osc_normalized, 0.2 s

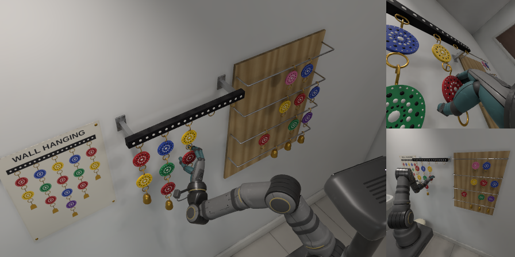R 578 165 1165, 100 0 -1, 1 -78 63, 37, tips 12 13 105, 18 64 105, 3 62 105. Base. Camera -203 653 2167, 60 -40 -69, -55 -84 1

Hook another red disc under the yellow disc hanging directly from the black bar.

[0.009, -0.002, -0.032, 0.000, 0.000, 0.000, 0.44, 0.000, 0.000, 0.000, 0.000, 0.000, 0.000, 0.000, 0.000, 0.000, 0.000, 0.000, 0.000]
